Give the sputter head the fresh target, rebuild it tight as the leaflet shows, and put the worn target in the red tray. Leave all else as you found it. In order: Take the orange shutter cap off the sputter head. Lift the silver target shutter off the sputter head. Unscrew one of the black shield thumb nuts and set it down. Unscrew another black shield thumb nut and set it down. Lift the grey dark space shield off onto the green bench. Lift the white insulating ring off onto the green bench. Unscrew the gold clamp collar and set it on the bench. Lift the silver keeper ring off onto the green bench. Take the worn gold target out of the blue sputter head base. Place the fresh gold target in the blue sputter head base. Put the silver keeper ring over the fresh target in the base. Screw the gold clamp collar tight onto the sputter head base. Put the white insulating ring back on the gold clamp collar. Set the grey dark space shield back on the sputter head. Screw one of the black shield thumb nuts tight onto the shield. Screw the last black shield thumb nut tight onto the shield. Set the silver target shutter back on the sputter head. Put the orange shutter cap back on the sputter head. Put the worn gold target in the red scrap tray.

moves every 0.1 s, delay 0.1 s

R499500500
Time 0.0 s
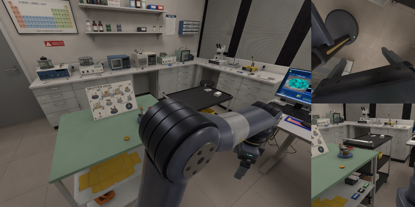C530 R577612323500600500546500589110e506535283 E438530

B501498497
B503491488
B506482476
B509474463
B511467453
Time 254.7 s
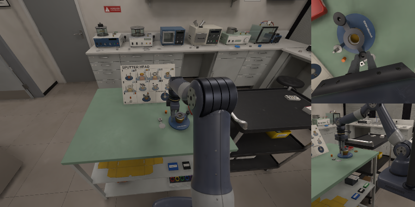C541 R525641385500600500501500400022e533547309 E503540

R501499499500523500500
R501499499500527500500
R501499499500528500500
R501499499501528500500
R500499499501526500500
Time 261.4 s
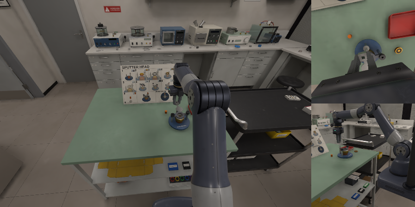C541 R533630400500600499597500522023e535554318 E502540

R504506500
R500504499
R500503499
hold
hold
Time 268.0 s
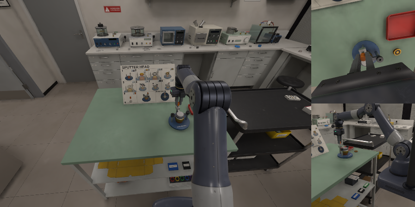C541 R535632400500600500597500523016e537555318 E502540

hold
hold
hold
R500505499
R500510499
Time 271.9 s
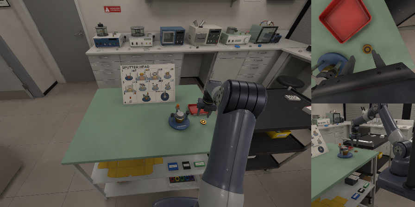C541 R576649389501600506596500473052e554552313 E503540

R506520498
R501510499
R500503499
hold
hold
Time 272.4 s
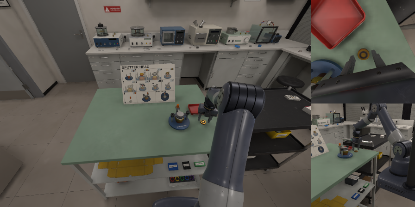C541 R579657388502600507596500471052e557555316 E503540

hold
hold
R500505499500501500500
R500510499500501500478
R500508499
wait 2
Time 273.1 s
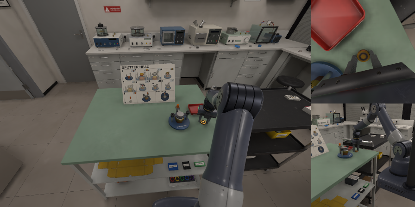C541 R579660388502600506595500470037e557556317 E503540

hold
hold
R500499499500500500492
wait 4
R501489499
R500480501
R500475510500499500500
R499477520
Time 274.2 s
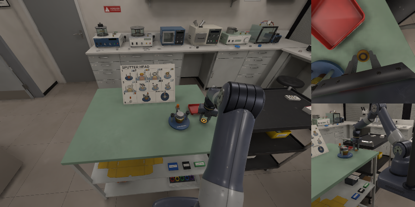C541 R579656388502600506595500470037e557555315 E503540

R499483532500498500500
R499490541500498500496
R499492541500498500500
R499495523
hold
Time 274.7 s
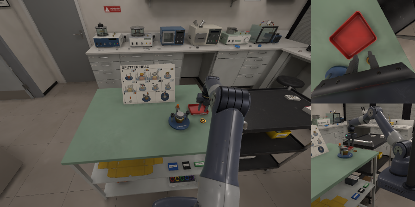C541 R579648406502600506596500473031e557565324 E503540

hold
R501505487500501500521
R502511475
R503515470501501500500
R502518471501501500500
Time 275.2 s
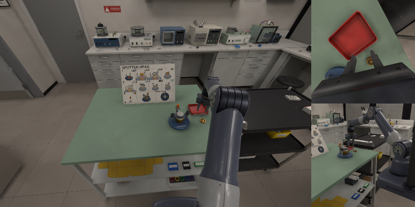C541 R579650403502600506596500473049e557563323 E503540

R501515481500501500500
R501510493
R501505499
hold
hold
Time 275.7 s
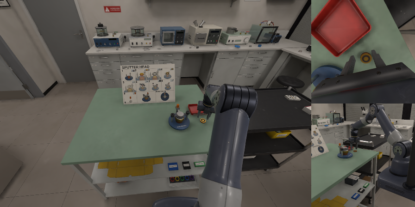C541 R580657395502600506596500472052e558559320 E503540

hold
R500496491500501500500
R500493485
R500497489
R500504496
R500504499
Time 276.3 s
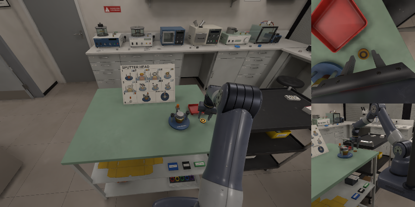C541 R580656391502600506596500471052e557557317 E503540

hold
hold
R500506499
R500511499501500500479
R500508498
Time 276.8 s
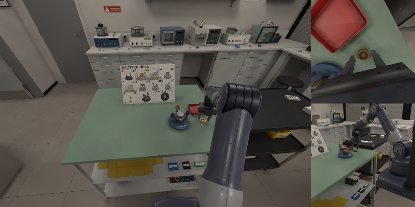C541 R580658391502600506596500471052e558557318 E503540

hold
R500499499
hold
hold
R500490499500500500492
R500480501
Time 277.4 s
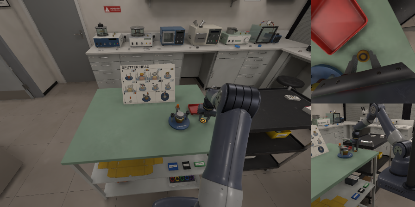C541 R580660391502600507596500471037e558558318 E503540

R499475508
R499476517500499500500
R499482529500498500500
R498489538500498500500
R498490542500498500500
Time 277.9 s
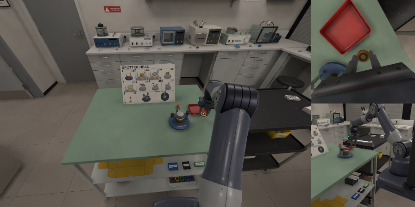C541 R579649399502600507596500472036e557559320 E503540

R498491541500498500500
R498499534501498500500
R499508525501498499500
R500510513
R500508503
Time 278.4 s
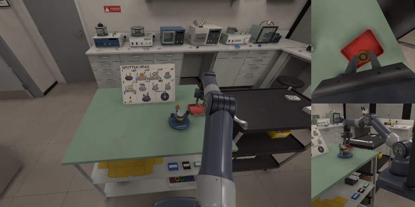C541 R578648418502600506597500476036e557578333 E503540

R500503500
R500501499
hold
hold
R499512498
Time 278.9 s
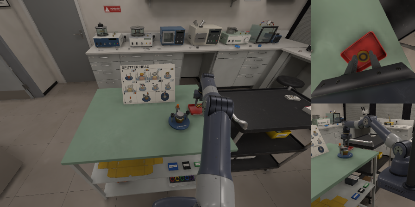C541 R578651419502600507597499476036e557580334 E503540

R499523497
R499521497
R500510498500500500511
R500503499
hold
